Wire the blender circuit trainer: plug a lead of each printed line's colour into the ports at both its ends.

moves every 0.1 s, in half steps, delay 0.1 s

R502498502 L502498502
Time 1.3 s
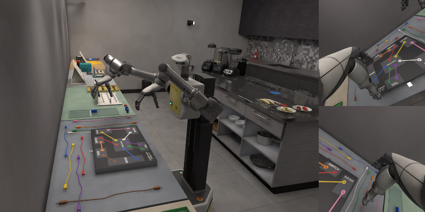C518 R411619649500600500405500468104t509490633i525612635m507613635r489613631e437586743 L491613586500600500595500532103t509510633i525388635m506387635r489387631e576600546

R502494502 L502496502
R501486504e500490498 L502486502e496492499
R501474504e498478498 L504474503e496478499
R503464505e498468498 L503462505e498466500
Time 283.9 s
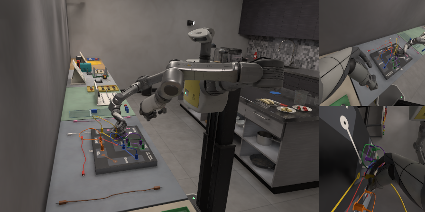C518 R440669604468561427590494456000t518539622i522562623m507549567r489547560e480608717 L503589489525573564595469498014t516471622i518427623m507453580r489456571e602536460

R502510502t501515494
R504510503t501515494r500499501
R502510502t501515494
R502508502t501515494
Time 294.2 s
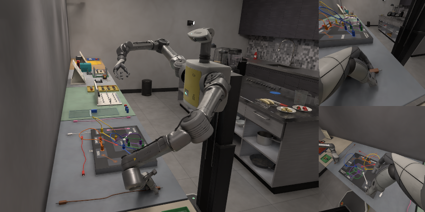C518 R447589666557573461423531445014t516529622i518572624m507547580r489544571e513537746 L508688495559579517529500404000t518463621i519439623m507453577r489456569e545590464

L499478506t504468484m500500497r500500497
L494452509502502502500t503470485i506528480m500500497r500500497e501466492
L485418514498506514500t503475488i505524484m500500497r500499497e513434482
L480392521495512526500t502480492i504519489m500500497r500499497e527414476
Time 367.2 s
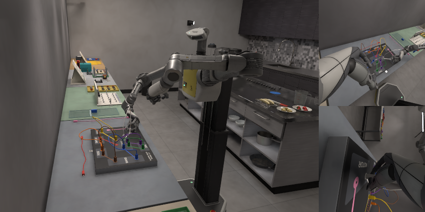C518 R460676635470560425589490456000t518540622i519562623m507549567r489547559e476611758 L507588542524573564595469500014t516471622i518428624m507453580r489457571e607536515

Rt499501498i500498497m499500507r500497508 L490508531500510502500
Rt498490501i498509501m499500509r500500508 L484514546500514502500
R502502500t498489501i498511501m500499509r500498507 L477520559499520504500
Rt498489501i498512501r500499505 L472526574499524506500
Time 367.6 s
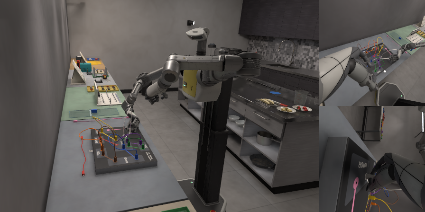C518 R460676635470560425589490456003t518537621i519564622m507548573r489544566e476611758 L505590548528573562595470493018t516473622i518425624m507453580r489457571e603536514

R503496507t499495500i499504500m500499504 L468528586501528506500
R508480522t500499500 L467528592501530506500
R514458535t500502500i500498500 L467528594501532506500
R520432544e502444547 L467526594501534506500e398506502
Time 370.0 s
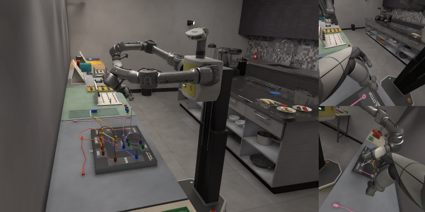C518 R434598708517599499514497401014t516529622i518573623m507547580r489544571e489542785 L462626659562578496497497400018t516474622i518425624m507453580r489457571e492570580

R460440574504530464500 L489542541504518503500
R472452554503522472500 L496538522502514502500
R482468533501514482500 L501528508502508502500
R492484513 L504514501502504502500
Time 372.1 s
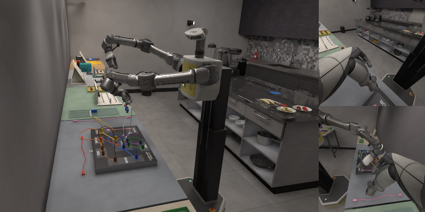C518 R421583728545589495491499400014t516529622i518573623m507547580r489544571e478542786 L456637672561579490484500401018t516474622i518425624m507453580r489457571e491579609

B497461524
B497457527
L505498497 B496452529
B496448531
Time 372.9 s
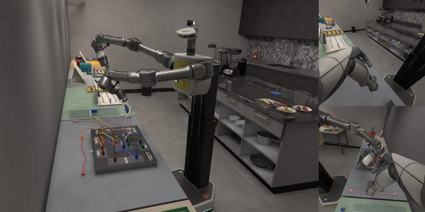C518 R403584737545589503507499400014t516529622i518573623m507547580r489544571e452542802 L447637687561579500499500400018t516474622i518425624m507453580r489457571e491579629

B496439537
B495439537
B495440537
L506496499500500500500 B496441536
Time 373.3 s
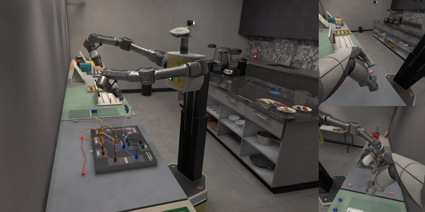C518 R389584741545589507518499402014t516529622i518573623m507547580r489544571e431542811 L439637696561579506510500401018t516474622i518425624m507453580r489457571e489579643

B496443534
B496445533
B496449532
B496453529
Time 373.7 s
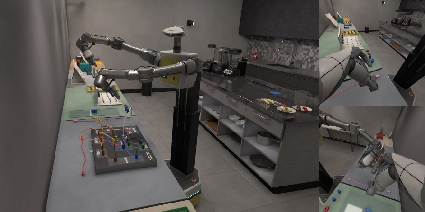C518 R377584744544589512528499404014t516529622i518573623m507547580r489544571e410542818 L430637704560579513521500402018t516474622i518425624m507453580r489457571e486579657

B497457526
B497462523
L506498499 B497467520
B497473517
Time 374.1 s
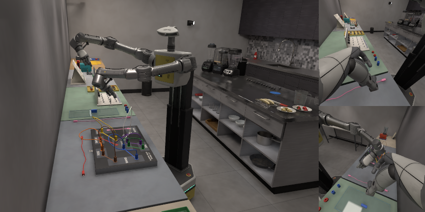C518 R367583744542589515535499407014t516529622i518573623m507547580r489544571e394541821 L423637709559579517528500404018t516474622i518425624m507453580r489457571e482579666

B498478514
B499485509
B499491505
hold
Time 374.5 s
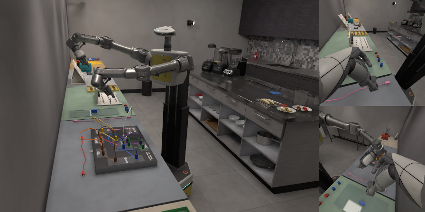C518 R361584745542589517539499408014t516529622i518573623m507547580r489544571e386541822 L419637712558579520532500405018t516474622i518425624m507453580r489457571e480579671

hold
hold
hold
hold
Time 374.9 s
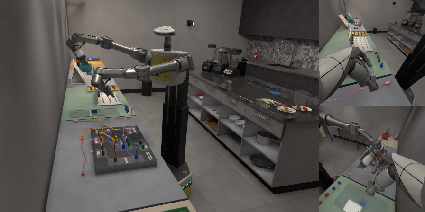C518 R362583744542589517540499408014t516529622i518573623m507547580r489544571e385541823 L419637712558579520533500405018t516474622i518425624m507453580r489457571e480579672

L515512509
L528530515
L543550522
L552566528
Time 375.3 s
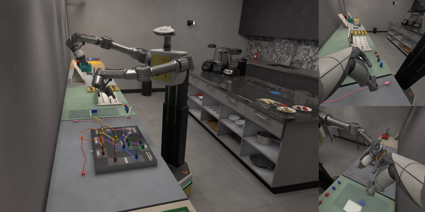C518 R361584745542589517540499408014t516529622i518573623m507547580r489544571e385542823 L421640714558579520533500405018t516474622i518425624m507453580r489457571e482581670

L555580530e524546482
L555588532e522548490
L554594530e521552496
L550598527
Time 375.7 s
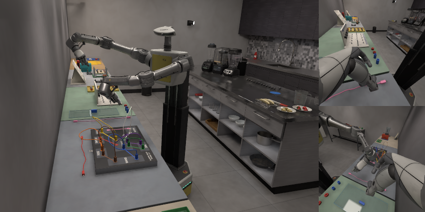C518 R361583745542589517540499408014t516529622i518573623m507547580r489544571e385542823 L432656720558579520532500405018t516474622i518425624m507453580r489457571e488590664

L541594522
L532586516500502502500
L521564508
L513540504e497522518
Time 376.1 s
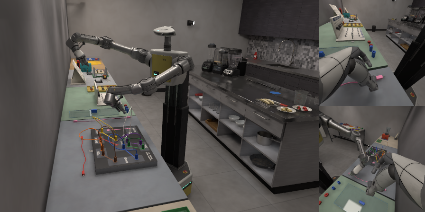C518 R361583745542589517540499408014t516529622i518573623m507547580r489544571e385542823 L440677724559579520532500405018t516474622i518425624m507453580r489457571e492602666

L508522503
L506514501
hold
hold
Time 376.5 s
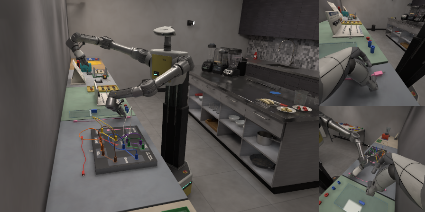C518 R361584745542589517540499408014t516529622i518573623m507547580r489544571e385542823 L442684725558579520532500405018t516474622i518425624m507453580r489457571e492606668

hold
hold
L511506504t500498500i500502500
L521516506500502500500t501495500i500505500
L525520507
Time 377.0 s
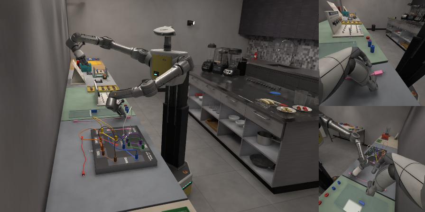C518 R361584745542589517540499408014t516529622i518573623m507547580r489544571e385542823 L442684725558579519532500405018t516473622i518425624m507453580r489457571e492606668

L521518506t501495500i501505500
L515512505t501495500i501505500
L510506502i501505500
Lt500496500i500505500
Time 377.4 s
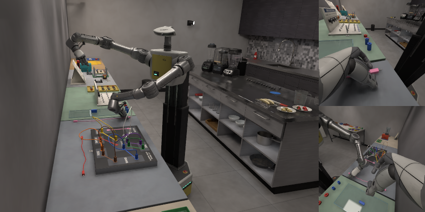C518 R361583745542589517540499408014t516529622i518573623m507547580r489544571e385542823 L446688726558579519531500405009t517467622i518431624m507453580r489457571e494609667

Lt500497501i500504501
Lt500497501i500504501
Lt500497501i500504501
Lt499500500i500501500
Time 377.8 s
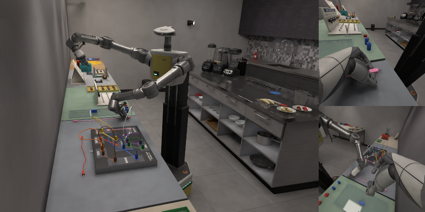C518 R361584745542589517540499408014t516529622i518573623m507547580r489544571e385542823 L446688726558579519531500405003t517464622i519436624m507453580r489457571e494609667

Lt501488495i502512493m500500499r500499498
Lt503475489i505523485m500500497r500500497
Lt504467483i507529478m500500496r500500497
L504498501t504468484r500500497
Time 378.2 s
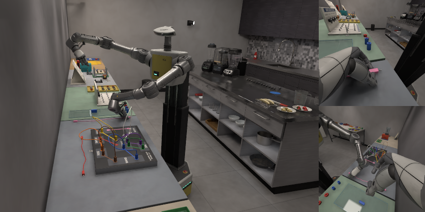C518 R361584745542589517540499408014t516529622i518573623m507547580r489544571e385542823 L446688726558579519531500405000t518463621i519439623m507454579r489456570e494609667

L505480497t504468484m500500497r500500497
L506454491500502502500t504468484m500500497r500500497
L506422481496502511500t503473487i506525483m500500497r500500497e511442451
L509398473494504523500t502478490i504521487m500500497r500499497e523416429
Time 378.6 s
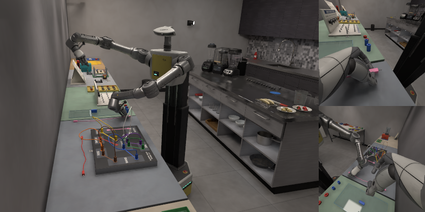C518 R361584745542589517540499408014t516529622i518573623m507547580r489544571e385542823 L446682725557580518530500405000t518462621i519438623m507453574r489457566e496603660

L515382462491506537500t501483493i503516491m500500497r500499497e540400416
L517378452489508549500t502481492i504519489m500500497r500499497e561398411
L520394436488508557500t502478491i503522487m500500497r500499497e580408415
L522420425487508561500t503475488i503524484m500499498e597430422
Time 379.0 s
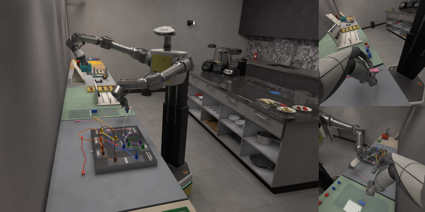C518 R361583745542589517540499408014t516529622i518573623m507547580r489544571e385541823 L447662717536593510526500404000t518461621i522438623m507453571r489455562e504586646

L524460413489510561500t503472486i505527481m500499498r500499499e610462432
L524490403489510561500t504469483i507529478m500498499r500498499e618492444
L524506399491508563500t504469483e633518453
L524508399491508563500t504469483e637526464
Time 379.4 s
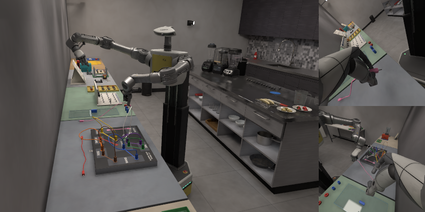C518 R361583745542589517540499408014t516529622i518573623m507547580r489544571e385542823 L450652699492600500519502402000t518462622i519438623m507452568r489454560e528575631

L524512401493508562500t504469483e632532477
L521512404494508558500t504469483
L518510412495506552500t503471485i506527481
L517510418496504544500t503472486i506526482m500500499
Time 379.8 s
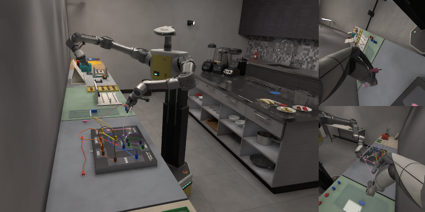C518 R361583745542589517540499408014t516529622i518573623m507547580r489544571e385542823 L452653675445584497512504401001t518462622i519438623m507451568r489453560e561583626

L514514423497504538500t503475488i505524485
L513520429496504534500t502480491i504519489m500500498r500500499
L511540439497504528500t501486494i502514492
L509558451498504520500t501486495m499500500
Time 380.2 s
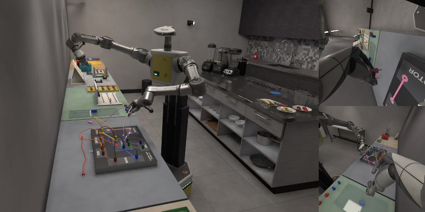C518 R361584745542589517540499408014t516529622i518573623m507547580r489544571e385542823 L454655661427568497508505400001t518462622i519438623m507451567r489453559e573592628

L505556472498502512500t501484494i503515492m500500501r500500501e503556519
L502542488t501486494i503514493
L502528498t502482492i504517490
L502518500t501486494i503514493
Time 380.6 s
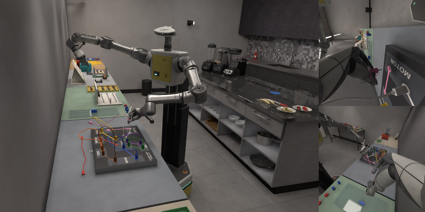C518 R361583744542589517540499408014t516529622i518573623m507547580r489544571e385542823 L454666653420560498506504400001t518462622i519438623m507451567r489453560e576604632

Lt501486495
L504502501t501486495
Lt501486495
Lt501486495
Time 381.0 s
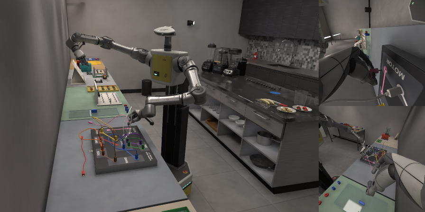C518 R361583745542589517540499408014t516529622i518573623m507547580r489544571e385542823 L455669653420560498506504400001t518462622i521439623m507451567r489453560e576605633

Lt501486494
Lt502486494
Lt502486495
L502502500506500501500t502486495
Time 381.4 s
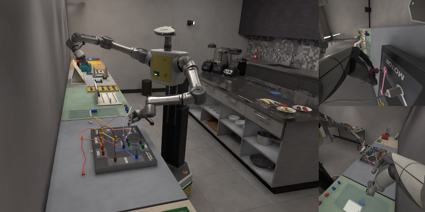C518 R361583745542589517540499408014t516529622i518573623m507547580r489544571e385542823 L455669654420560498506504400001t518462621i521439623m507451567r489453560e576605633

L500508500514500502500
L500510500514500502500
L500508500
L502506500
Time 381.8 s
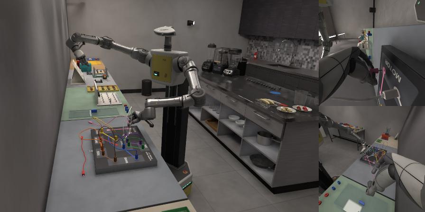C518 R361583745542589517540499408014t516529622i518573623m507547580r489544571e385542823 L454671654420560502506512401001t518462622i521439623m507451567r489453560e575610635

L504506501
L504506501
L502506500
L502504500
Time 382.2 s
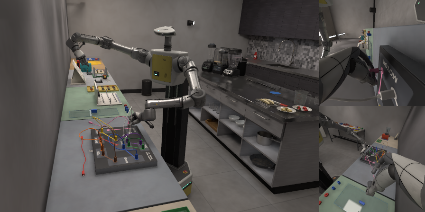C518 R361583745542589517540499408014t516529622i518573623m507547580r489544571e385542823 L454672653420559502506512401001t518462622i521439623m507451567r489453560e575611635

L502504500
hold
Lt503483493i501516491
Lt503480491i502519488
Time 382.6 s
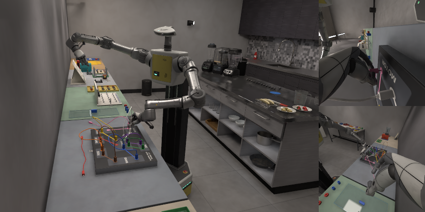C518 R361583745542589517540499408014t516529622i518573623m507547580r489544571e385542823 L454673653420559502506511401001t518462621i521439623m507451567r489453560e575612635

Lt504477489i502522486
Lt504473487i502525483
Lt505471486i505526482
Lt505469483i506529479
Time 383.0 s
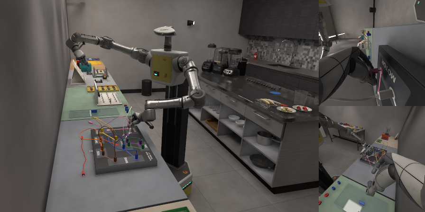C518 R361584745542589517540499408014t516529622i518573623m507547580r489544571e385542822 L454673653420560502506511401001t518462621i520438623m507451567r489453560e575612635

L502508502t505468483
L500516502t506468483
L500520502t505468483
L500520502500500498500t505469483
